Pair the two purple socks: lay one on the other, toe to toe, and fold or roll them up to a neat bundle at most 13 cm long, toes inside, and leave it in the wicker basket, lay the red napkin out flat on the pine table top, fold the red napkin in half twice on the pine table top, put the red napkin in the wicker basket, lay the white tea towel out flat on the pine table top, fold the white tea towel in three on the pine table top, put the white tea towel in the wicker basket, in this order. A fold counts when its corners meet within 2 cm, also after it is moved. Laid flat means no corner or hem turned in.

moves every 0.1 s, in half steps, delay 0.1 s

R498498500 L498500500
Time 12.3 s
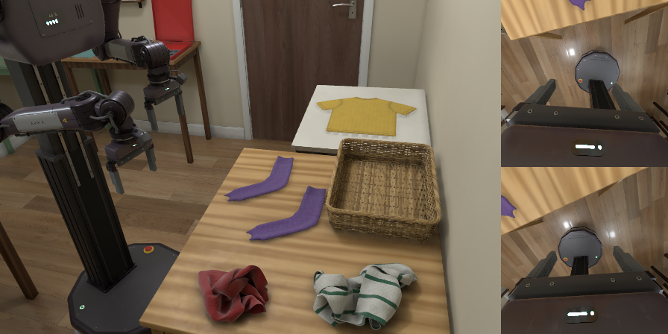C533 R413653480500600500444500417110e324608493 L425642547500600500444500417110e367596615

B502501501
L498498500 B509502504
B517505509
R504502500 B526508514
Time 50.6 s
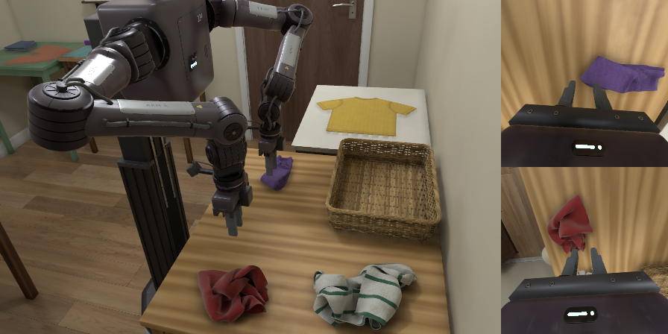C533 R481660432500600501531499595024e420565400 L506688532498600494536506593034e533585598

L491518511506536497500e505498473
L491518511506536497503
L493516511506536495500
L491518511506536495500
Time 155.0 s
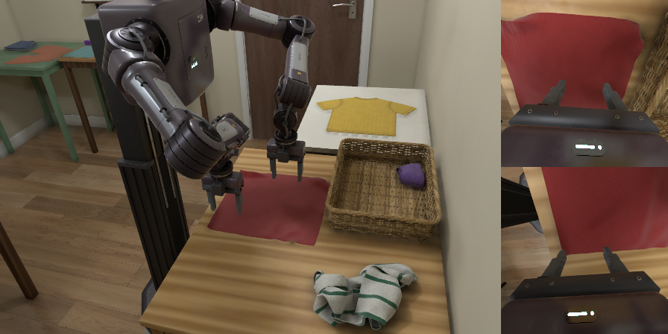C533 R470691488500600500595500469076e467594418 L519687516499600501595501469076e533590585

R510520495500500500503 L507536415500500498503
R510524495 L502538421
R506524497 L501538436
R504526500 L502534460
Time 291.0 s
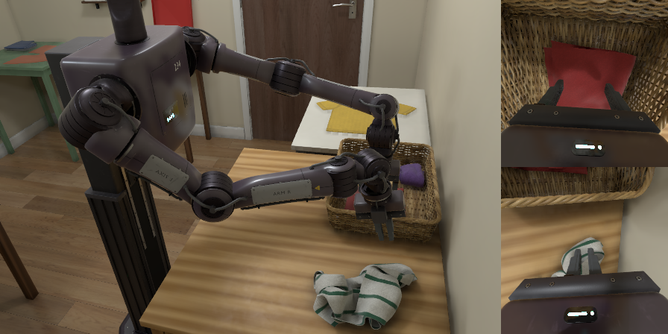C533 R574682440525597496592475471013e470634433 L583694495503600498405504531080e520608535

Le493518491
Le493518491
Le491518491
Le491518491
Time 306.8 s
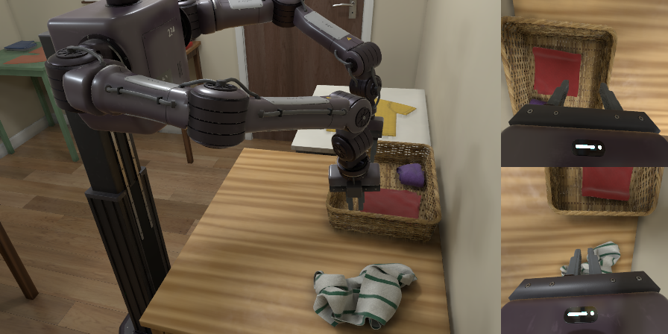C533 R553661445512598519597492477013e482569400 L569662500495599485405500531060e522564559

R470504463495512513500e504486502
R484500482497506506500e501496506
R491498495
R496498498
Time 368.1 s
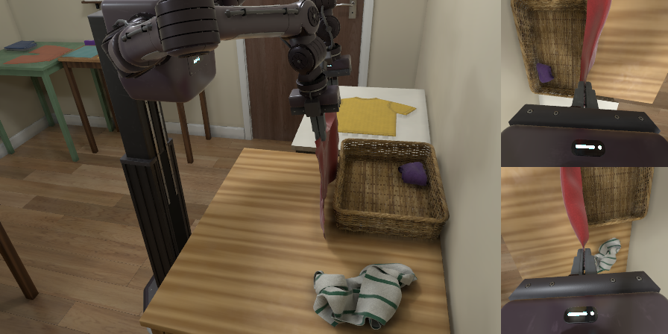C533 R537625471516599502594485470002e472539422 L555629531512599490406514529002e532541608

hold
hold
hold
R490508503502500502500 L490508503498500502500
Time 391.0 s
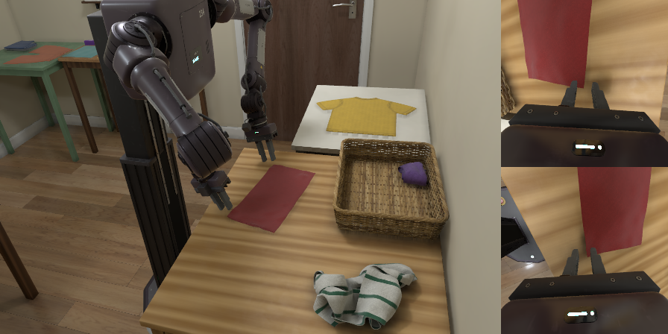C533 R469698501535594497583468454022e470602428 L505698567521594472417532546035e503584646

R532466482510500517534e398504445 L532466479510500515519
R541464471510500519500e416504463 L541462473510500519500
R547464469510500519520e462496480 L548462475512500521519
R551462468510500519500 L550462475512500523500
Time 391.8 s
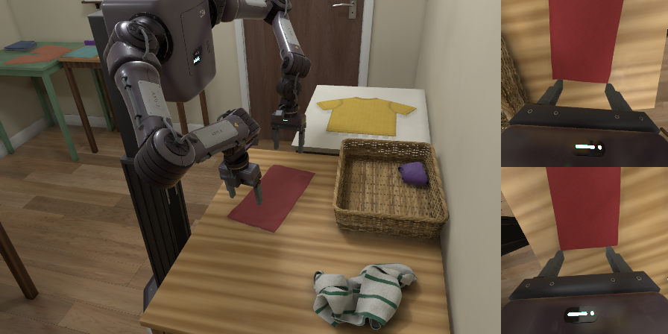C533 R486683491509599511587498451081e453597416 L523683557495599486412502548082e518581634

L500494498
hold
hold
R500500502500498500500 L498500498500498500500
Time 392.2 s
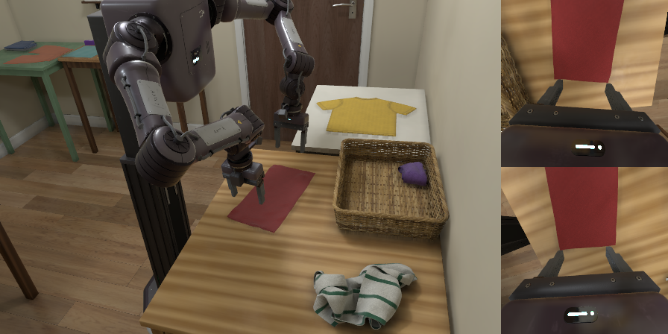C533 R487682491507599512587500451081e454596415 L523682556493599488412500548082e520581632

R508500503500488500500 L490500497500490500500e504498496
R519500504500478500500 L477502496500480500500
R525500507500470500500 L469502495500470500500
R529502509500466500500 L463502494500464500500
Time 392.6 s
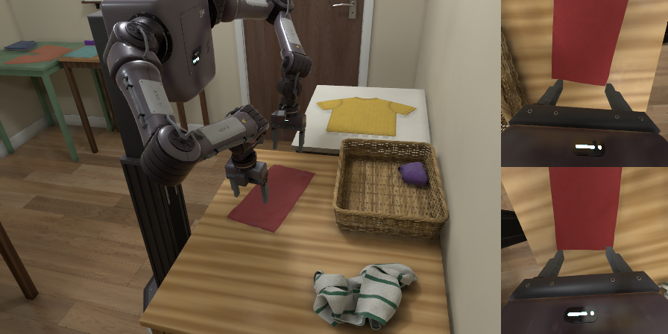C533 R490682491505599513592500461081e456597416 L520682556495599487408500538082e521581631

R531502509500464500500 L463502494500464500500
R531502509500462498500 L463502494500464500500
R531502509500462498500 L463502494500462500500
R531502507500464500500 L463502494500462500500
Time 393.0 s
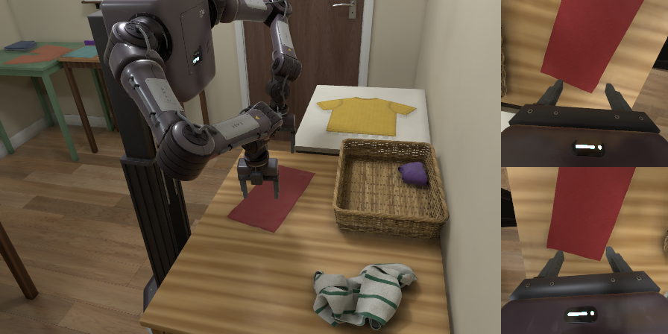C533 R497683493502599513599500489081e462596420 L513683554498599486401500511082e519583632

R531502507500464500500 L463502494500462500500
R531502509500462500500e536490520 L463502494500464500500
R531502509500462500500e539488522 L463504494500464500500
R531502509500464500500 L463504492500464500500
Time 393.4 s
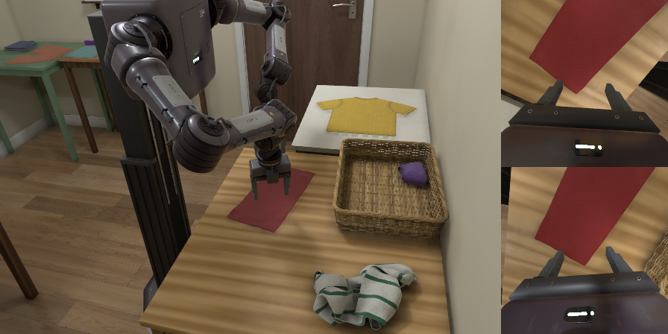C533 R505684495498599513598500518081e470595424 L505684553502599486402500482082e518587632

R527504511500464498500 L465504490500464500500e508520477
R526504515500464498500 L468504483500464500500
R521506526500464500500 L475506474500464500500
R516508533500464500500 L480508466500464500500
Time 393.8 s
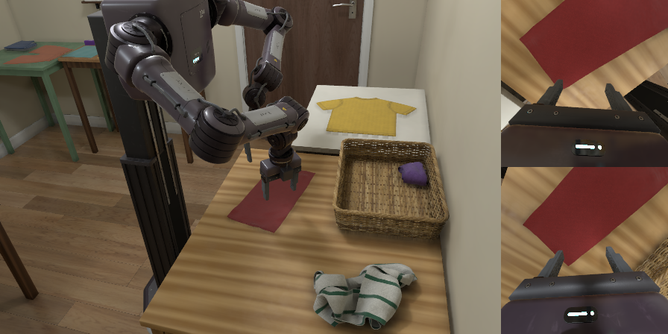C533 R511685498494599512590500545081e477594429 L498685550506599488411500455082e519592628

R512508539500464500500 L484508461500462500500
R512508541500464498500 L484508460500462500500
R510508541500464498500 L485508457500462500500
R510508541500464500500 L485508457500462500500e507534433
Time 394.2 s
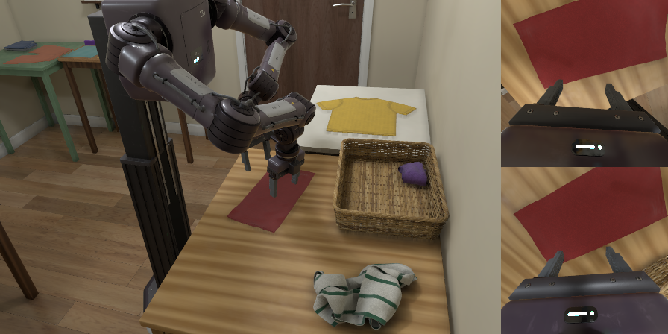C533 R514687507491599510573500568081e485595439 L495687542509599490427500432082e521601616

R510508539500466500500 L484508460502466500500
R510508535500468498500 L486508463500468500500
R507506527500476498500 L489506473500474500500
R502502518500484500500 L492504483500484500500
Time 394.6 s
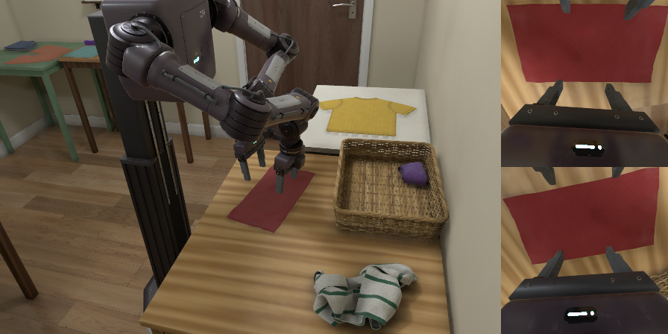C533 R517689515489599507554500584081e491595449 L492689533511599493447500415082e521608603

R499500508
L498500498500498500500
hold
hold
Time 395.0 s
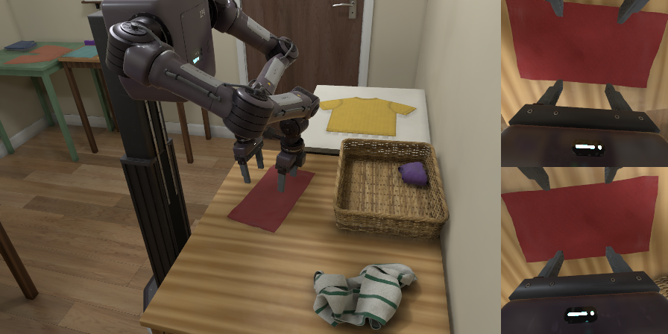C533 R517689517489599507550500587081e493594452 L492689532512599493451500413082e521610599

R500520498 L498518500
R502540498500498500500 L496538500
R502548498 L494548501500498500500
R500548500 L496550498
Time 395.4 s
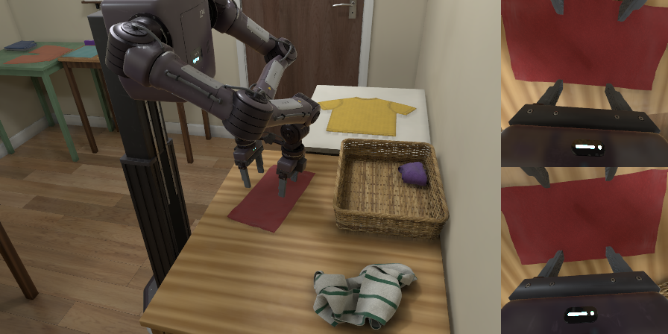C533 R518695517488599507549500587081e492596454 L491695532511599494451500413082e519611601

R500542498 L498542498
R500532498 L498530500
R498520500 L498520500
R498510500 L498510500e504496496
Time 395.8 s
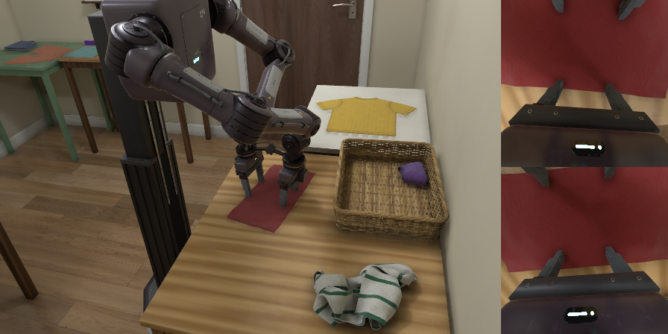C533 R518704517488599507549500587081e491600457 L491704532512599494452500412082e518613601

L498506500
hold
R496508500500500500490 L498506500500500500490
R496508500500500500490 L498506500500500500490
R496508500500500500490 L498506500500500500490
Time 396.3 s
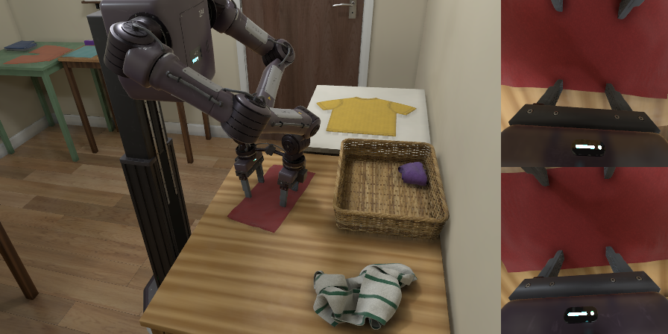C533 R518704517489599506549500587081e491600458 L491704531512599494452500412082e518613601

hold
R496508498500500500490 L498506500500500500490
R496508498500500500490 L498506500500500500490
R496508496500500502490 L498506500500500500490
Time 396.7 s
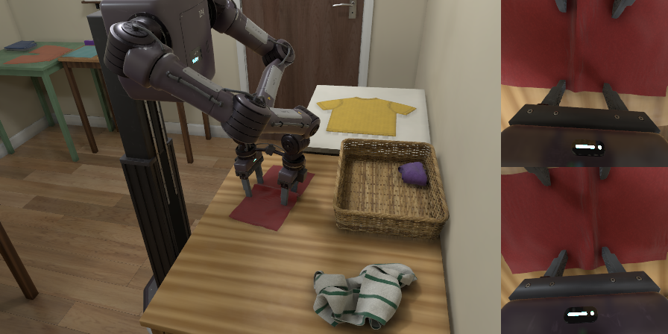C533 R519704517489599506549500587067e491600458 L491704531512599493452500412072e518613601

R496508496500500502490 L500506502500498500490
R496508496500500500490 L500506502500498500490
R496508498500500500490 L498506500500500500490
R496508498500500502490 L498506500500500500490
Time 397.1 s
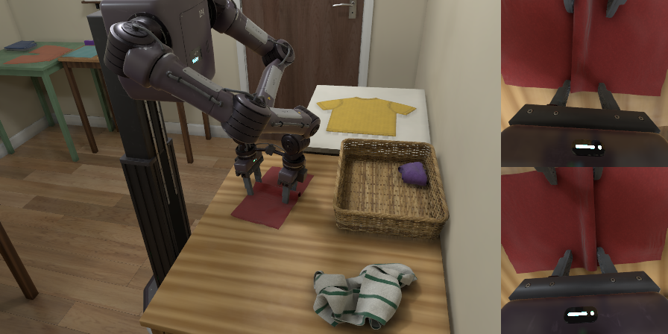C533 R519704517489599506549500587047e491600458 L491704531512599493452500412053e518613601

R496508498500500502490 L500506502500500500490
R496508496500500500490 L500506502500500500490
R496508496500500500490 L498506500500500500490
R496508496500500502490 L498506500500500500490
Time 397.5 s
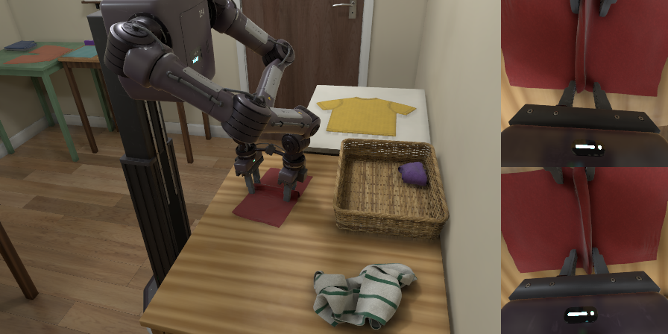C533 R519704517489599506548500587029e491600458 L491704531512599493452500412033e518613601

R496508496500500502490 L498506500500500500490
R496508496500500500490 L498506502502500500490
R493508495500500500492 L498506502502500500493
R495508494500502500495 L498506500500500500493
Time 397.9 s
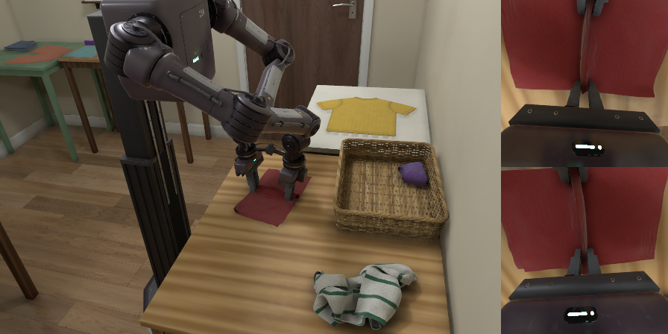C533 R519704517489599507548500588011e491600458 L491704531512599494452500412014e518613601

hold
hold
L498506502502500500495
hold
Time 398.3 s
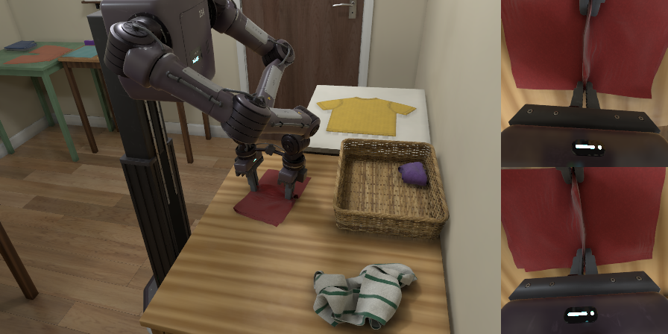C533 R519704517489599507549499587004e491600457 L491704531512599493452500412005e518613601

hold
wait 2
L498506500500500502500
hold
hold
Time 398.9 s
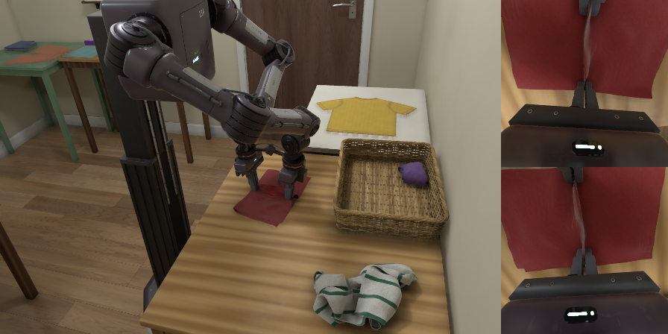C533 R519704517489599507549499587004e491600457 L491704531512599494452500412003e518613601

R495508494
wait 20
R495502494 L498500502
R495494494 L498492502
R498482496 L498480500
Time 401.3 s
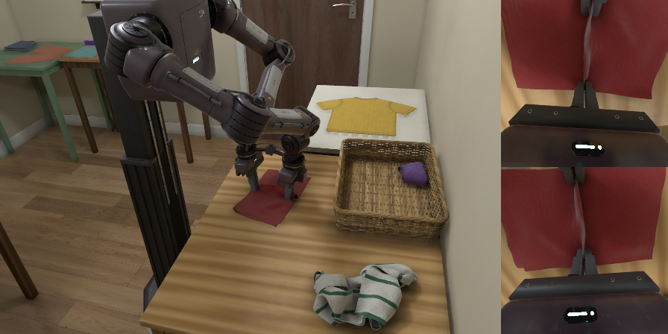C533 R518704517489599507549499587003e491600457 L491704532511599494452500412003e518613601

R498472500 L498472498
R496468500 L496470500
R498470498 L496470500
R498476498 L498476498
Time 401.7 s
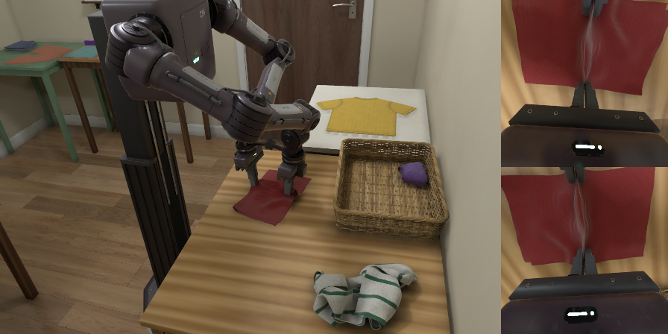C533 R518698517489599507549500587003e491598455 L491698532511599493452500412003e518613602

R498482500 L498484498
R498490500 L498490500
hold
hold
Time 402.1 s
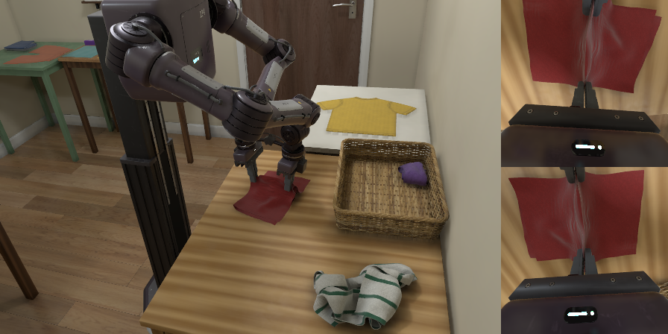C533 R518695517489599507549500587003e492597454 L491695531511599494452500412003e518612601

hold
R506478497 L506478497e511490493
R514454497 L514454497e519482488
R518438498e518458496 L518440496e532466480
R520432498e524440499 L520434498e545446473
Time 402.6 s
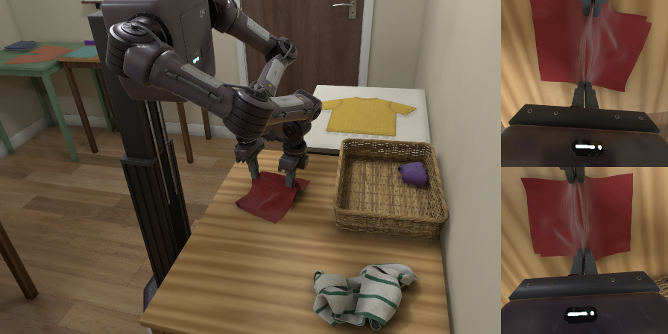C533 R520690516489599507549500587003e493594453 L493690531511599493452499412003e520610600

R519432494500502500500e524432497 L522432500500504500500e546436479
R517438490500508500500e515442494 L524440501500510500500e539436492
R514452484500518500500e507456487 L525454503502518500500e530440501
R512468481500526500500e500468484 L526468503502526500500e523442510
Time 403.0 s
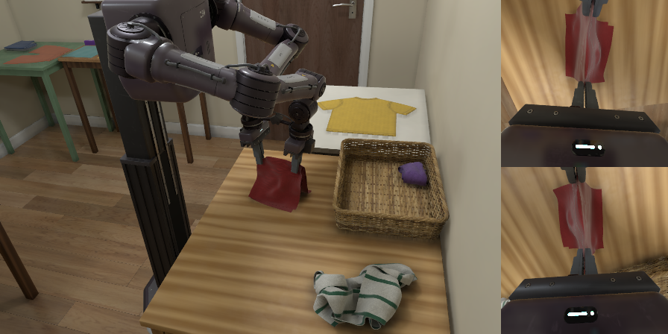C533 R525676515489599507551500586003e497581451 L498676531511599493449499414003e530598596

R512482477500532500500e496484480 L532480503500530500500e516444520
R509490475500534500500 L534488502500534500500e513450527
R509492475500536500500 L538490502500536500500e509452527
R510492477500536500500 L538492500500536500500e505462526
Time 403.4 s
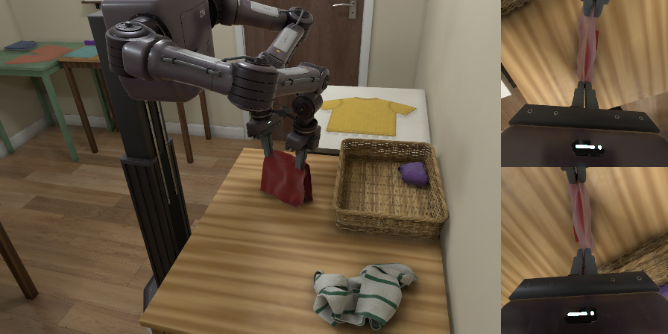C533 R528671510491599509570500572003e496577447 L506671532509599491431500428003e534586600

R510492477500536500500 L538492500500536500500e501472526
R508492479500536500500 L540492500500536498500
R508492481500536500500 L542492500500536498500
R506494479500536500500 L542492498500536500500
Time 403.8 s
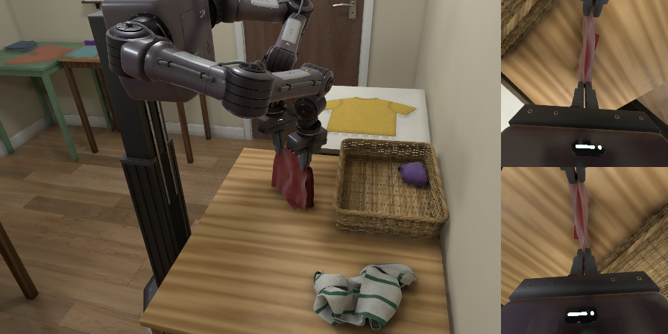C533 R530669505494599511587500550003e493577441 L515669532507599489414500449003e534579605

R504494481500534500500 L542492496500536500500
R504492483500534500500 L542492494500536500500
R506492485500536500500 L542494494500536500500
R506494485500536500500 L542494494500536498500
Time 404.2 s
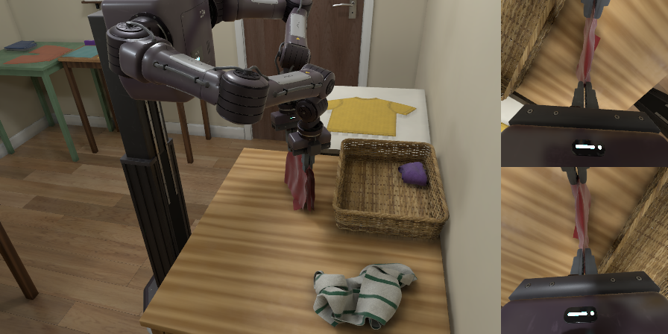C533 R532668502497599513597500525003e490579437 L525668531503599487403500475003e534575608

R503494488500536500500 L543492491500536498500
R503494488500536500500 L543492489500536500500
R505494489500536500500 L543494487500536500500
R507494491500534500500 L543494487500536498500
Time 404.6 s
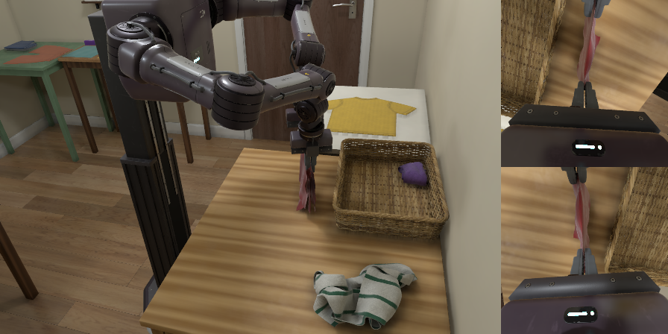C533 R534667499500599513600500496003e488580435 L535666529499599487400500502003e535573608

R509492491500530498500 L541494488500532498500
R511494493500526500500 L537494488500526500500
R510496495500516500500 L529496489500518500500
R510498495500508500500 L519498494
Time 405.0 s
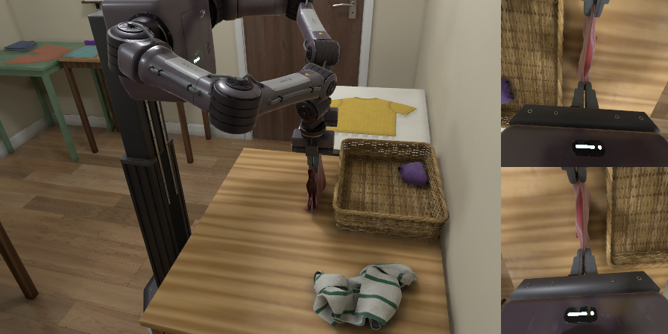C533 R536665497504599513596500473003e487581434 L544665526496599487403500526003e536571603

L508500497500502500500
hold
hold
hold
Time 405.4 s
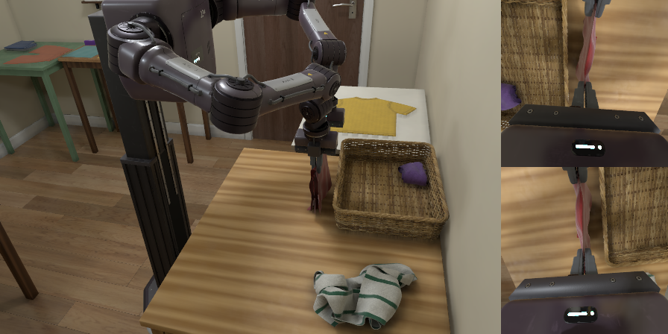C533 R538665496504599513595500469003e487581434 L547665525496599487404500529003e537571602

L496498500
hold
hold
hold
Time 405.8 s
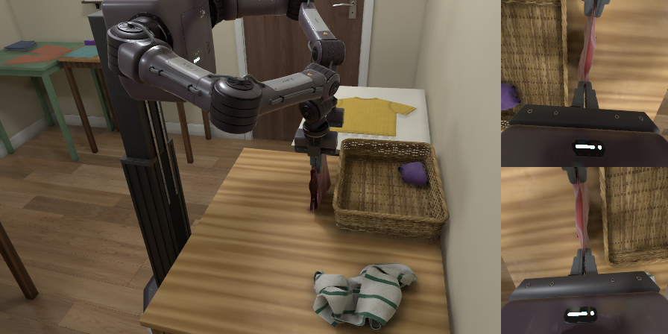C533 R538665496504599513595500470003e487581434 L547665525496599487404500529003e537571602

hold
hold
hold
L498498500500502500500
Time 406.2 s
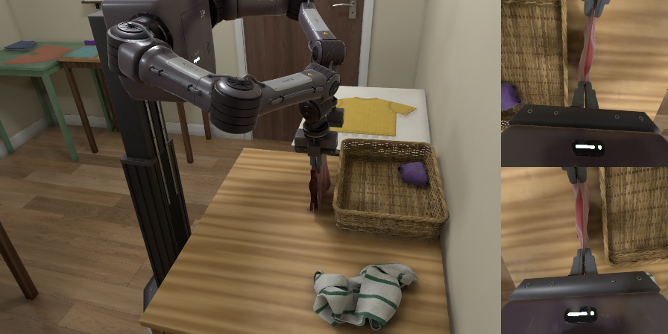C533 R538665496504599513595500470003e487581434 L547665525496599487404500529003e537571602

hold
hold
hold
hold
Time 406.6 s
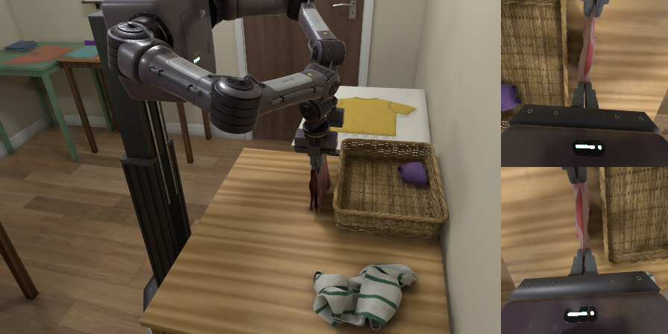C533 R538665496504599513595500470003e487581434 L547665525496599487405500530003e537571602

hold
R494508501 L494510503
R490518503 L488520503
R483524506e498506500 L481522506500500498500
R475522507500500498500 L475520507
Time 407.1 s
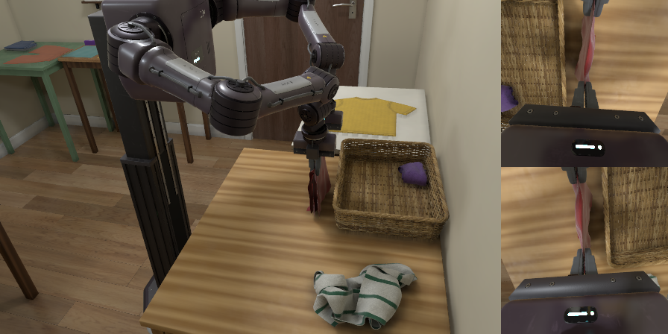C533 R536668497504599513595500470003e487582434 L546668526496599487405500530003e536572602

R465518510498500496500 L467518510500500498500
R459514512 L461514512500500496500
R457512513500500496500 L457512513498500496500
R457514513500500496500 L455514513498500496500
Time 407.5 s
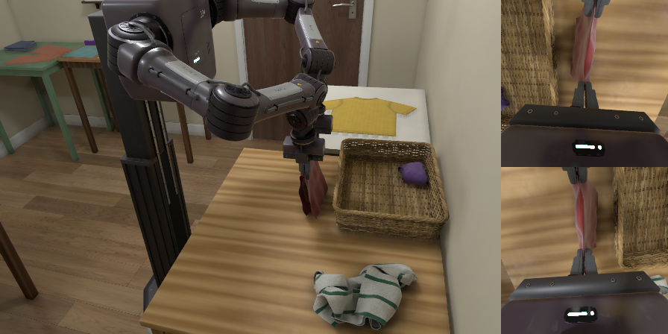C533 R529672499506599512595498470003e485584433 L538672528498599487405502530003e535574605

R455518513500500496500 L455518515500500496500
R453524513497500494500 L455524515499500494500
R451534513497500490500 L451534513497500490500
R447542516497500488500 L449540515495500487500e489524513
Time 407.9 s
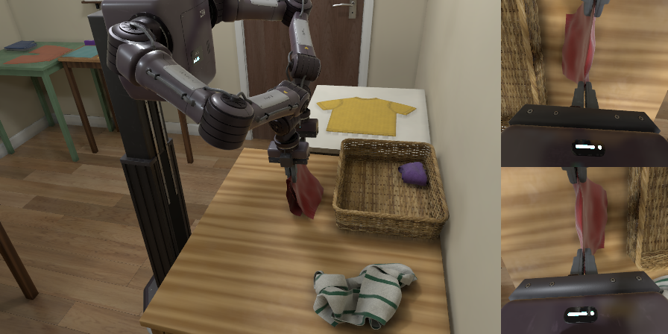C533 R519677502510599510595493470003e482588431 L529677531502599486405507530003e534578608

R447546516494500485500 L447546516494502485500e489528511
R447550516494500481500 L445552516494502483500e487536509
R447552516494500481500 L447552516494500481500e485538510
R451548515496500482500 L451548515494500483500e485534508
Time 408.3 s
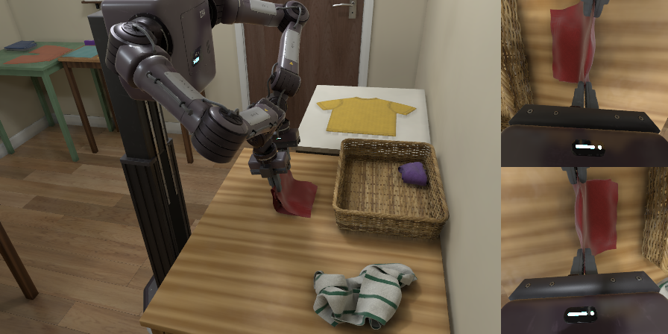C533 R508688505522597506593480470003e478595431 L517688535514597482406519530003e531584611

R453544515496500484500 L455544515494500485500e486530503
R457538513497500486500 L457538513495500487500e490526497
R465530510497500490500 L465530510497500488500e493522495
R473524507497500492500 L473524509497500492500e492520499
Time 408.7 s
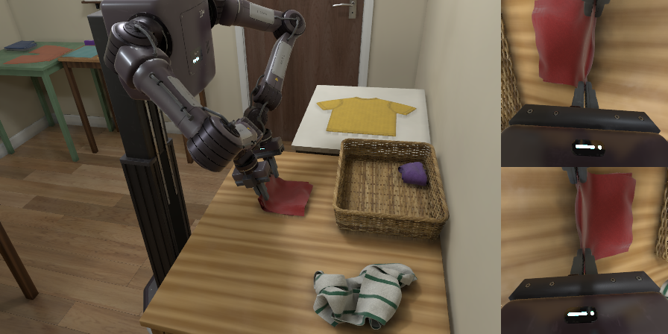C533 R498698509533594503591469471003e475601432 L508698538525594478409531528003e528591612

R480516504499500494500 L481516506498500496500e490516503
R486510503500500496500 L486508503500500496500e493512507
L494504503
hold
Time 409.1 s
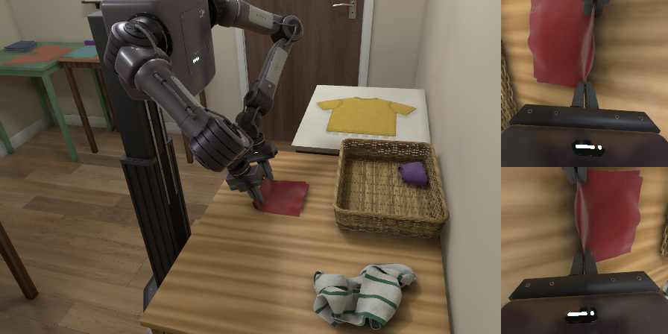C533 R495701510537593502589465471003e476603434 L504701539528593477410534528003e526595612

hold
R508478497 L508478497
R515456494e494490485 L515454494
R521440492e492488483 L521440494
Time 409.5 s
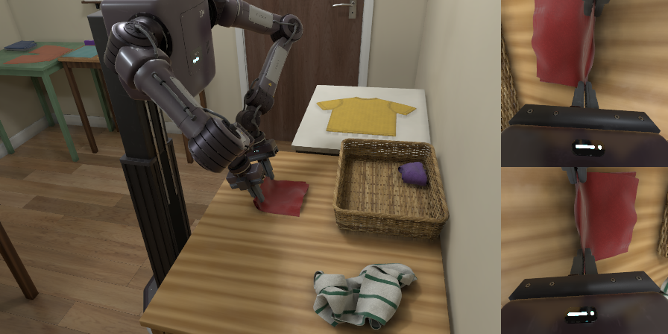C533 R496698509537593502589465471003e475602434 L506698538529593477410534528003e526595613

R527432491500498500500e492488483 L525434491
R535432490500494498500e499482486 L529430489500494498500
R541434488498490496500e506472485 L531434489500490496500
R549436485498486496500e510462483 L533438488500486496500
